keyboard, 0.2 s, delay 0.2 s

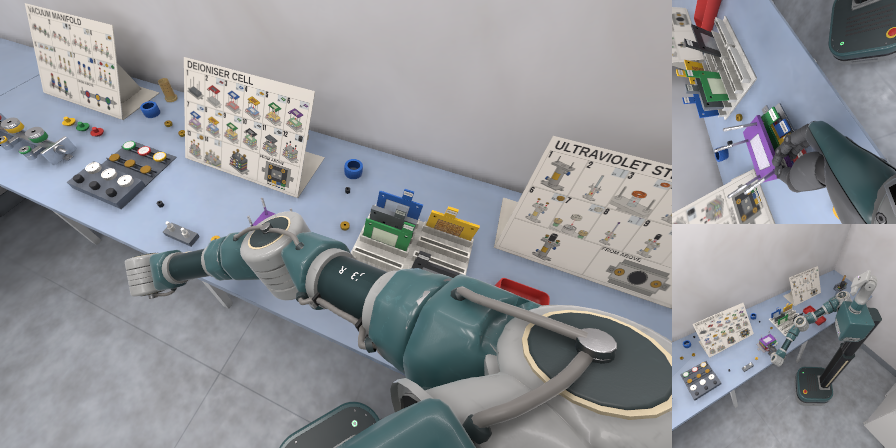R -212 632 394, 39 13 91, 49 81 -33, 0, tips 15 41 124, 25 49 122, 6 60 127, -10 43 55, -22 42 51. Base. Head -27 55. Camera 718, 0 82 57, 100 0 0

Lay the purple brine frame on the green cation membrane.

> a5 s11 z21 thumb 0 -1 0 index -1 5 1 middle 1 1 0 ring 0 -2 1 little 0 -1 2
